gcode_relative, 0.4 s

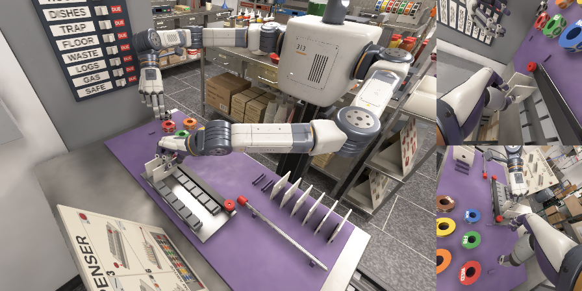R 602 -288 165, 0 0 -100, 53 85 0, 72, tips 15 3 124, 23 90 125, 7 90 126, -10 40 66, -21 39 60. L 712 -102 95, 43 -21 -88, -4 97 -25, 0, tips 15 -39 124, 17 -53 126, 6 -45 63, -10 -43 56, -22 -42 51. Base. Camera 930 323 568, -55 -53 -65, -71 70 4

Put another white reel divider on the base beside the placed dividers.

T1 G91 G1 X0.0 Y0.0 Z0.0 A0.0 B0.0 C0.0 S71.4
T2 G91 G1 X0.8 Y-8.2 Z-7.3 A8.2 B0.2 C0.0 S0.0
